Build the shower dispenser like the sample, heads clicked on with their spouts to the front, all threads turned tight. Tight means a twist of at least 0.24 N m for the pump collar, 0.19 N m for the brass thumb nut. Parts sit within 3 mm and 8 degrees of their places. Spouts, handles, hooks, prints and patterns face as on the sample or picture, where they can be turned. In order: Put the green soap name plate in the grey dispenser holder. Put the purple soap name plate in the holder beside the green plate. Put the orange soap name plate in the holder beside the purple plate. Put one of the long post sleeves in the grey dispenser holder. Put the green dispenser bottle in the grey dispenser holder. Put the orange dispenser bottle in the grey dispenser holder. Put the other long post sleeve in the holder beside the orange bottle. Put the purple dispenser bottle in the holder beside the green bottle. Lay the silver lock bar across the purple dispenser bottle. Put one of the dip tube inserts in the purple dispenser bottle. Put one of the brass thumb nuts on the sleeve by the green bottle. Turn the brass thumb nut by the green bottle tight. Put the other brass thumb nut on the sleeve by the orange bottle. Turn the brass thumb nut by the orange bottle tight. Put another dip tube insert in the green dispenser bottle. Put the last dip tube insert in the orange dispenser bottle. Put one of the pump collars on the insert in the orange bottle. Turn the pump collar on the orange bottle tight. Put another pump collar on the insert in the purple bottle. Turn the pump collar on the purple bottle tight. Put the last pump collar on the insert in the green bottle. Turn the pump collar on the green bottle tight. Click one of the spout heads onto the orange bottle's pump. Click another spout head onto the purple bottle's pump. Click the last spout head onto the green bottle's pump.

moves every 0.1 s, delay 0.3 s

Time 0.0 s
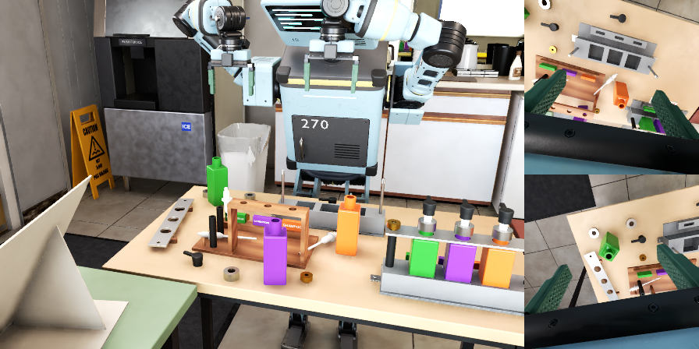C521 R475566600499600500597501476110e437513667 L543557557500600500597500475110e616526560

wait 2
R498500500500501500500
R496499500499503499500
R493499500498506498500
R490499500498508498500
R487499500497509497500
R485499500497511496500e493511514
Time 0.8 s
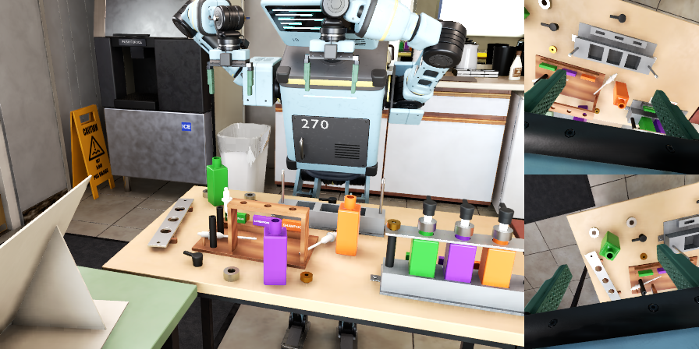C521 R474565600501600498596499471110e436514669 L543557557500600500597500475110e616526560

R483500501497513495500e493512516
R481501501496515494500e491516516
R480502501496516493500e489520516
R479504501497517493500e488522515
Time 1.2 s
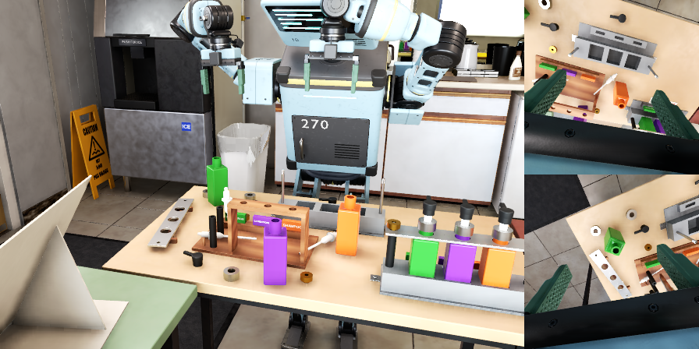C521 R467565601506600494590492457110e433519674 L543557557500600500597500475110e616527559

R479506500497518492500e488525514
R479508500497518490500e488529513
R480511499498518489500
R482513497499518488500
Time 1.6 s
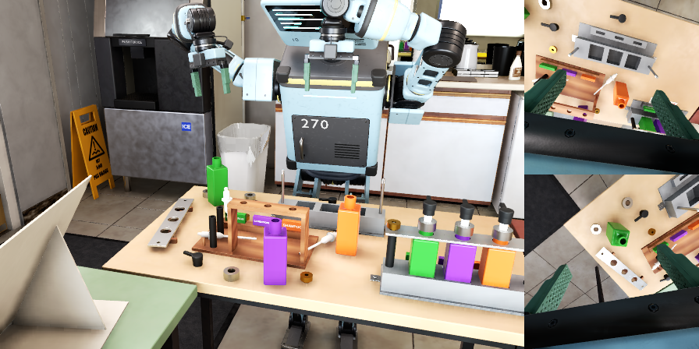C521 R458567601515598485574479436110e428529681 L543557557500600500597500475110e616526559

R485516495500518488500e487535504
R488518493501517487500e487537500
R492520490502516487500e488537495
R496522487503515487500e489538490
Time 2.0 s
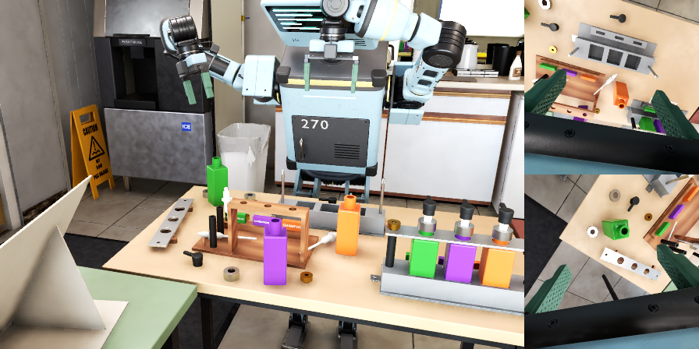C521 R451572600527594477549466420110e422543684 L543557557500600500597500475110e616526560

R501523484504513487500e490538485
R506523481505512487500e491533480
R511522479507510488500e493532475
R515521477508509490500e494529469
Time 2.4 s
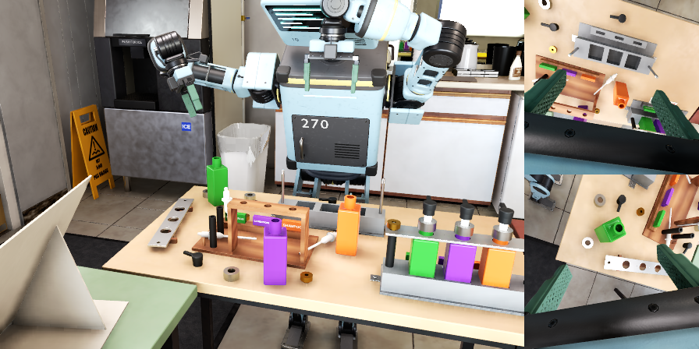C521 R449581594540588474523462410110e417560680 L543557557500600500597500475110e616526559

R519521475509508492500e496526465
R523518474509506494500e498519464
R526516474509505496500e500514462
R528514475509504498500e502508461
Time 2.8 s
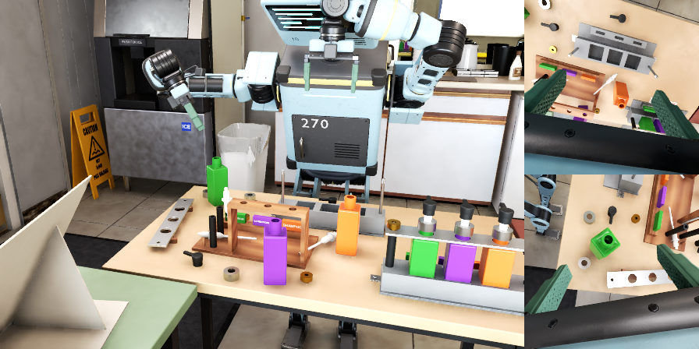C521 R455591584550583477504471404110e415572668 L543557557500600500597500475110e616526560

R530513477509504500500e504504460
R530512478509504502500e506500460
R529510480509503504500e507495462
R527509481509503506500e509490462
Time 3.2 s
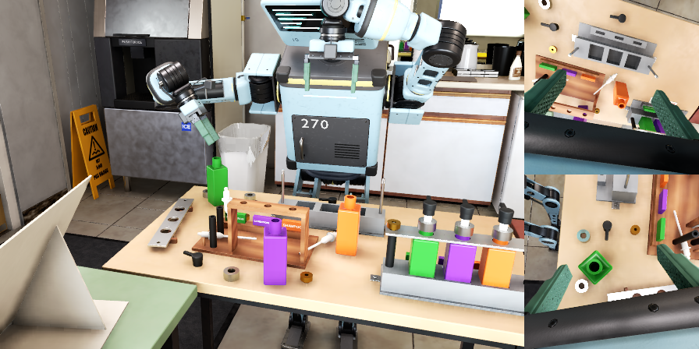C521 R467597573552584486497485401110e415577650 L543557557500600500597500475110e616526560

R524508483508504508500e510487465
R521507485507504509500e510485469
R517507487506504510500e512483470
R513506488505505511500e512482474
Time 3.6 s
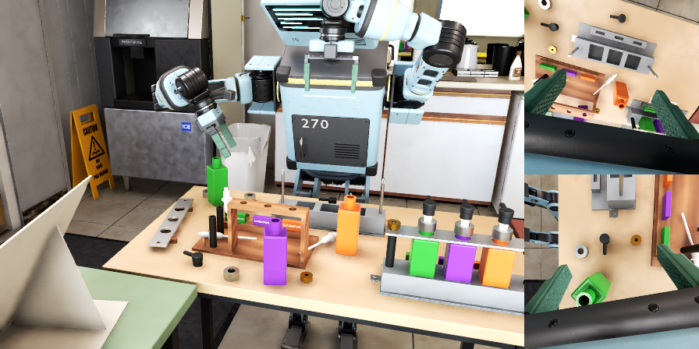C521 R478601565544590495492498400110e419573634 L543557557500600500597500475110e616526560

R511504490503505511500e512479478
R507504491503505511500e511480482
R504503491502505511500e511480484
R502503492502505511500e511482485
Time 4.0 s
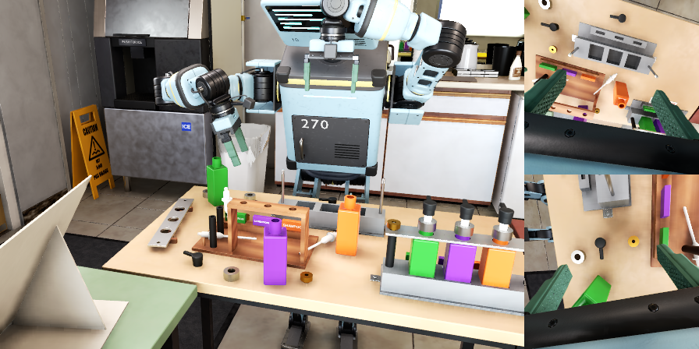C521 R485604560529596499485504401110e425565622 L543557557500600500597500475110e616527560

R500501493501505510500e512483487
R499500494500505509500e511483489
R498500495500504509500e508485493
R498500496500503507500e508488493
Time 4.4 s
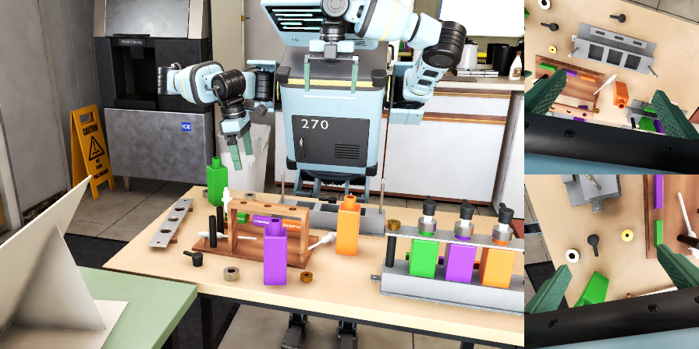C521 R485605556514599501476504403110e430557615 L543557557500600500597500475110e616526560

R498500496500503506500e506491495
R498500497500503504500e505493496
R499499498500502503500
hold
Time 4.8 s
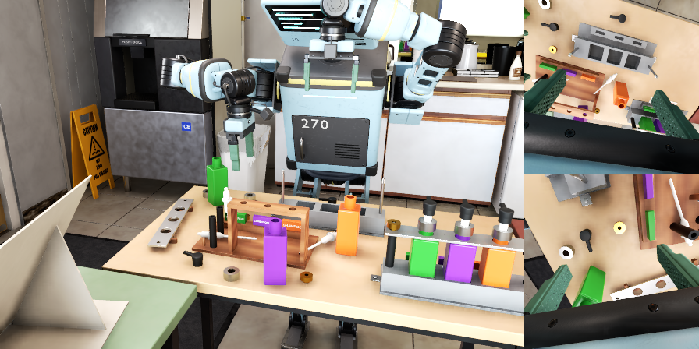C521 R485605554503600500471501404110e433552612 L543557557500600500597500475110e616526559

hold
R499495499499500500460 L504502502
R499492497499500500460 L509505505
R497496488500499500460 L517509509
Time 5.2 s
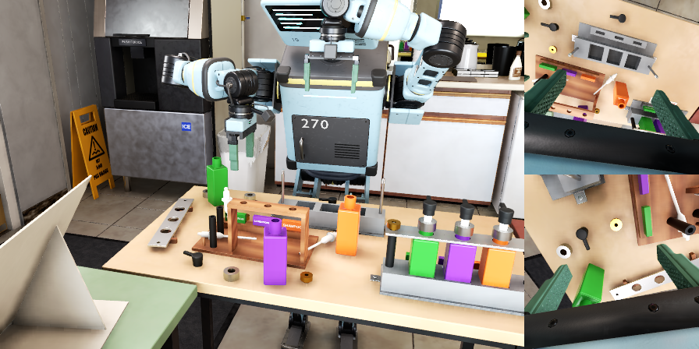C521 R484605554500600500469500405110e434550611 L543557557500600500597500475110e616526560

R495505477500499500460 L524514512
R494518469500500500462 L531519516
R493528466e513512482 L537521519
R500500500 L500500500500500500500
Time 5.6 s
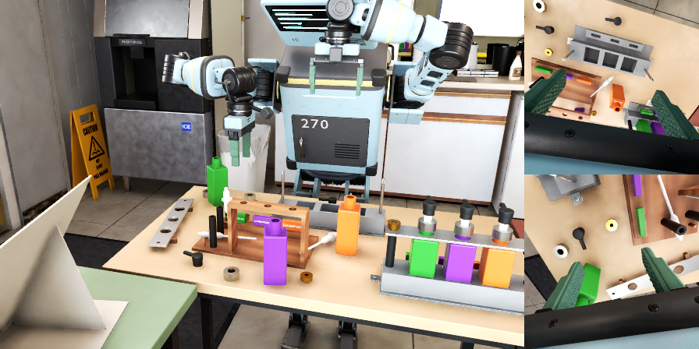C521 R483603549500600499470500405060e436551609 L550561561500600500597500475110e624528558

hold
hold
hold
hold
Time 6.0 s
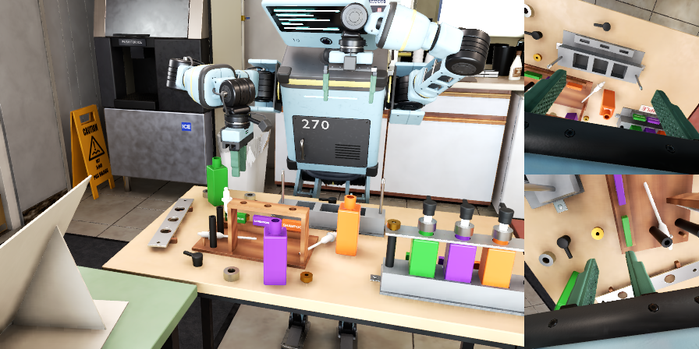C521 R482605545500600499469499405036e437551607 L554563563500600500597500475110e628530558

L501500499
R499504499 L503502498
R499509496 L509504495
R499517491 L519509489
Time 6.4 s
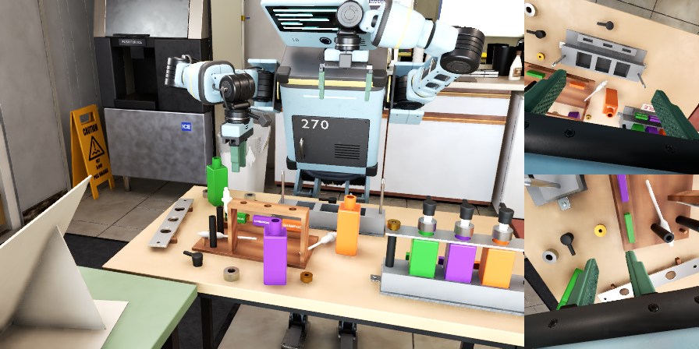C521 R482606545500600499469499405036e437551607 L554563562500600500597500475110e628530558

R498523488 L527513484e527511499
R498529486 L535517479e536516500
R497529486 L539519477e538518502
R498526488 L539520477501500499500e536518504
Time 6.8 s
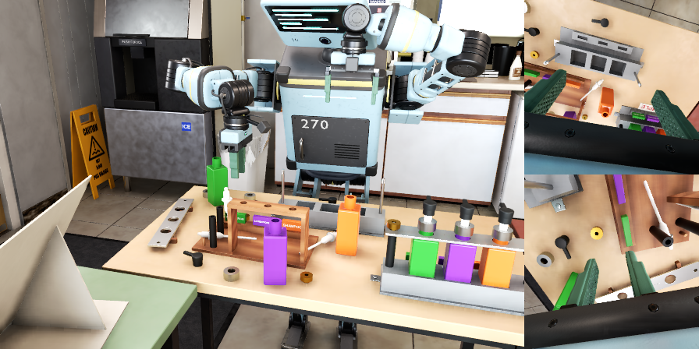C521 R481613541500600500469500405036e438555605 L561567558500600500597500475110e635534557

R498520491 L535518479
R499514494 L529514483
R499509497 L523511488
R500504499 L515507492
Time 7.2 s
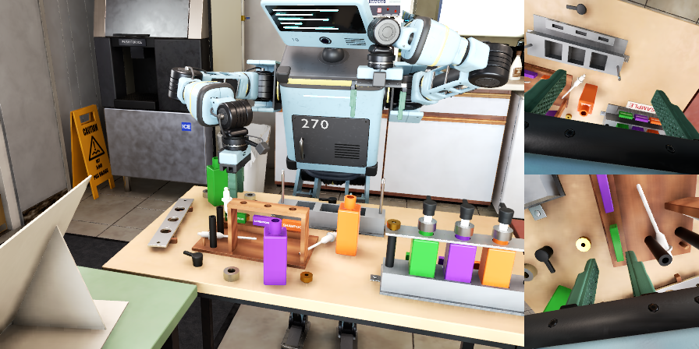C521 R481623536500600500469500405036e441560602 L577575548500600501597500475110e651541558

L509504495
L504502497
hold
hold
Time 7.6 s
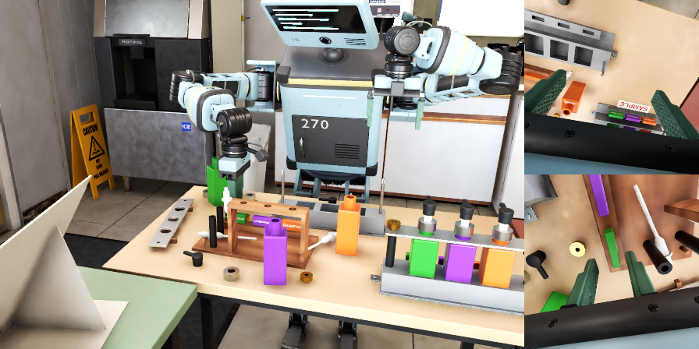C521 R480626535500600499469499405036e441562601 L585578545500600501597500475110e657545560

hold
R500503500
R499508499
R499515499501501500500
R499519499
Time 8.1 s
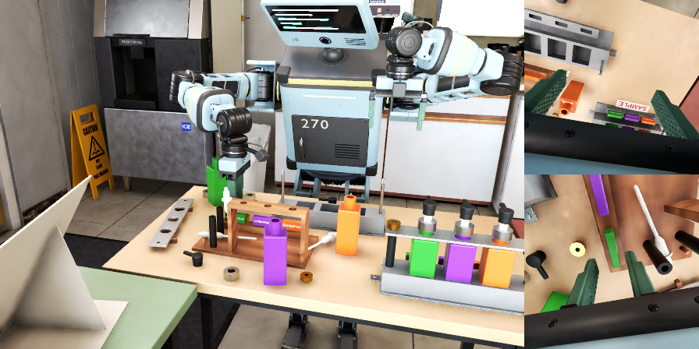C521 R480626535500600499469499405036e441562601 L585578544501600500597500475110e657545560

R499518500
R500515500
R500510500
R500507500
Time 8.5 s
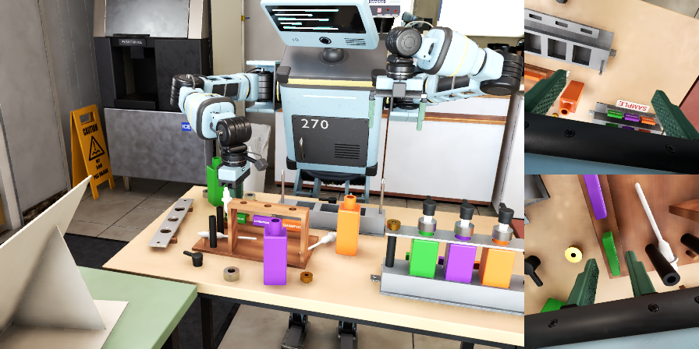C521 R480633535500600500468500405036e442566600 L585578544501600500597500475110e657545560

R500504500
hold
hold
hold
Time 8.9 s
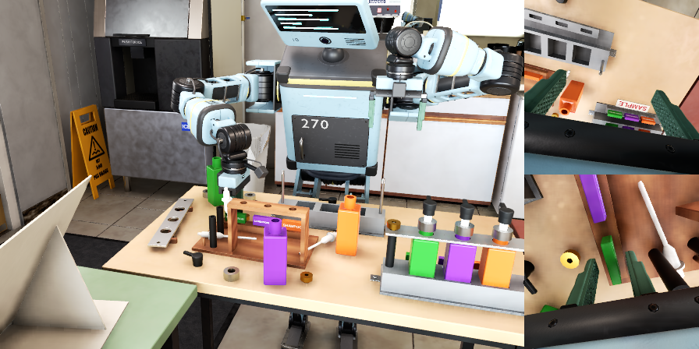C521 R480637535500600500468500405036e442567600 L585578544501600500597500475110e657545560

R500499500500500500464
hold
hold
hold
hold
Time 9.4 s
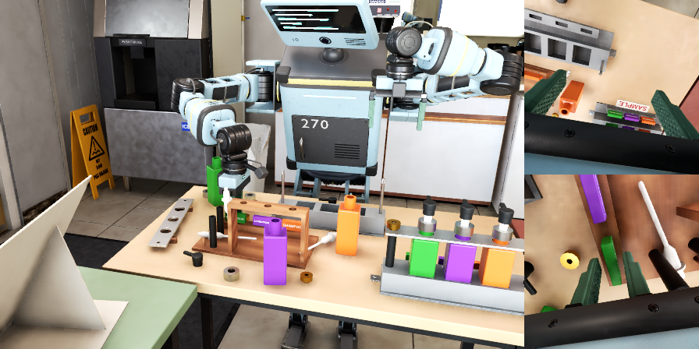C521 R480637535500600500468500405015e442567600 L585578544501600500597500475110e657545560

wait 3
R500495500
R500488500500499500500
R500478500500494500500
R501470500500487500500e500485501
R503461501500478500500e501480501
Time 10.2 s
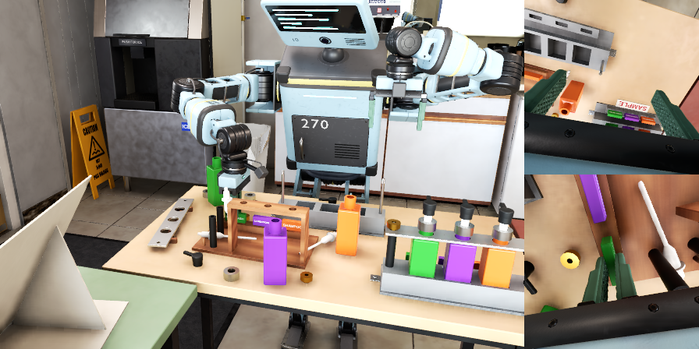C521 R480635535500600500469500405011e442566600 L585578544501600500597500475110e657545560

R506455503500471500500e501479502
R510454506501466500500e502480501
R514457508501463500500e503481502
R519462510500462500500e504482501
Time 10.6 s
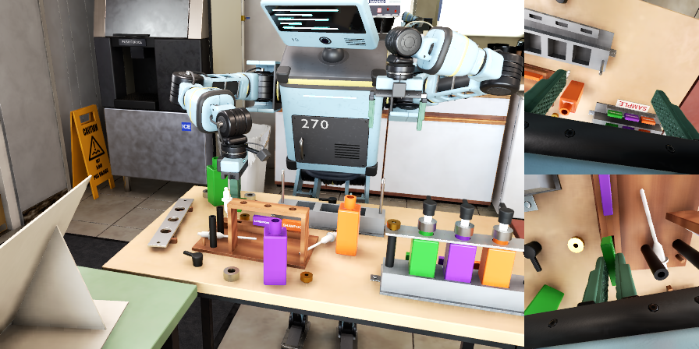C521 R481621535500600500493500400011e441559601 L585578544501600500597500475110e657545560

R522467512500462500500
R526475515500461500500
R529480516500461500500
R532486518501461500500
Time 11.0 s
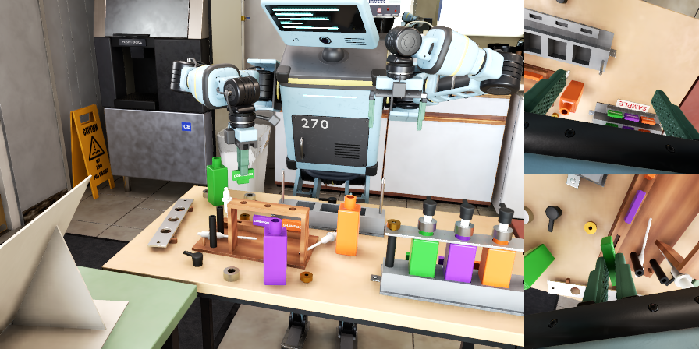C521 R488603539499600500546500411011e443551601 L585578544501600500597500475110e657545560

R534490520501461499500e510493494
R537496521500461499500
R537500521500462500500
R536505520500462500500
